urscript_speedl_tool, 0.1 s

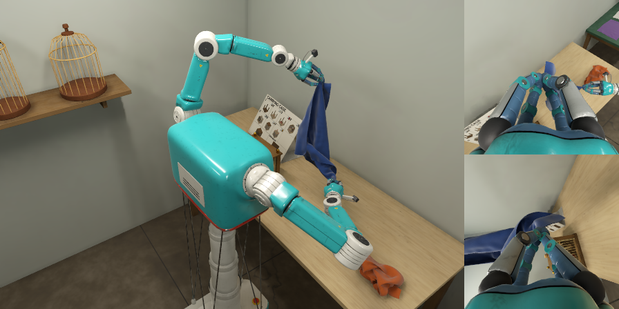R 427 1025 1179, 28 21 94, -74 67 7, 0, tips 0 -5 125, 3 0 127, 0 7 123, -7 0 125. L 356 623 1365, 85 53 2, 29 -43 -85, 0, tips 0 6 124, 5 0 124, 0 -5 127, -8 0 125. Base. Camera 1353, -1 59 81, 100 2 0

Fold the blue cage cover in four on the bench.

speedl(in_tool([0.003, 0.004, 0.003, 0.02, -0.05, -0.02]), a=5) # right
rq_move(255) # right
set_thumb([0.000, 0.000, 0.000]) # right
set_index([0.000, 0.000, 0.000]) # right
set_middle([0.000, 0.000, 0.000]) # right
set_ring([0.000, 0.000, 0.000]) # right
speedl(in_tool([0.003, 0.004, -0.003, 0.00, 0.00, 0.00]), a=5) # left
rq_move(255) # left
set_thumb([0.000, 0.000, 0.000]) # left
set_index([0.000, 0.000, 0.000]) # left
set_middle([0.000, 0.000, 0.000]) # left
set_ring([0.000, 0.000, 0.000]) # left
set_base([0.000, 0.000, 0.00])
